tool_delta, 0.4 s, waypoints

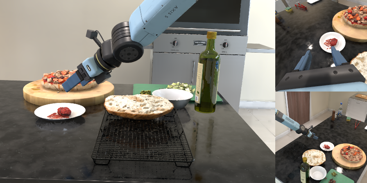R -178 238 925, -69 62 38, 47 -2 88, 66. Camera 1291, 1 27 96, 100 -3 0

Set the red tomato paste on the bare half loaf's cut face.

R507546582463485536500
